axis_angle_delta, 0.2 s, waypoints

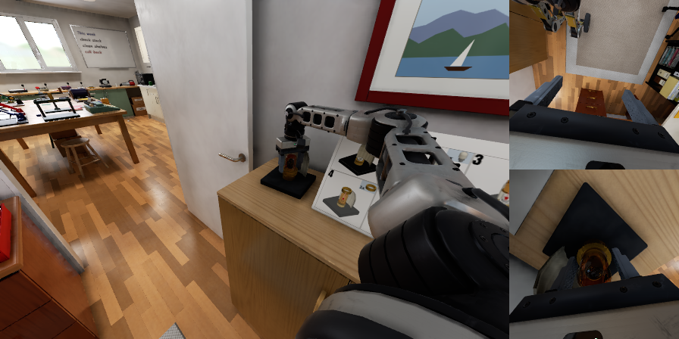R 419 -586 66, 0 0 -100, 48 88 0, 64. L 226 335 409, 0 0 -100, 0 100 0, 110. Base. Head -46 30. Camera 103 -65 401, 60 -62 -50, -72 -70 0

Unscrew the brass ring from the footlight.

right position: 0.0 0.0 0.0; rotation: 0.03 -0.05 -1.00 0.1; gripper: 6.8
left position: 0.0 0.0 0.0
base: 0.0 0.0 0.0
